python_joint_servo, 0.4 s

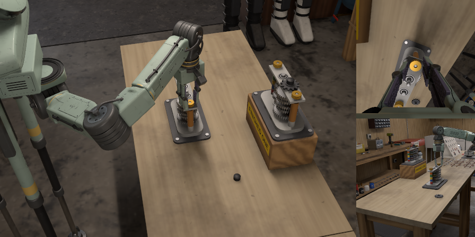R joints 65 106 -72 107 111 -102 -62, 663 -61 156, 0 0 -100, -94 -33 0, 34. Torso joints 607. Base. Camera 459 -1108 1054, 11 73 -68, 98 -19 -4
arm.servo_j([1.131, 1.847, -1.250, 1.872, 1.940, -1.780, -1.079])
arm.gripper.move(0.034)
torso.move(0.607)
base.move(0.000, 0.000, 0.000)

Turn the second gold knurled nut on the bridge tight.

arm.servo_j([1.129, 1.832, -1.238, 1.878, 1.927, -1.790, -1.972])
